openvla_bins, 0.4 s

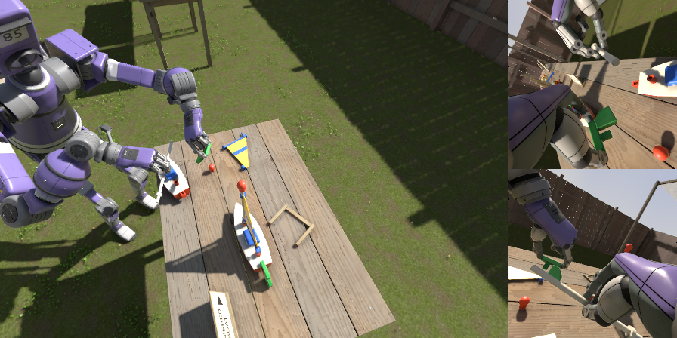R -287 -2 797, 39 44 81, 92 -10 -38, 5, tips 16 36 124, 24 55 125, 6 55 126, -10 43 56. L -169 -73 872, 42 59 69, 11 -79 61, 32, tips 15 -14 124, 15 -77 125, 6 -45 63, -10 -43 56. Base. Camera 812, -1 -62 -79

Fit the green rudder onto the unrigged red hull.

128 128 128 128 128 128 0 128 128 128 128 128 128 128 128 128 128 128 128 128 128 128 128 128 128 44 128 128 128 128 128 128 128 128 128 128 128 128 130 107 134
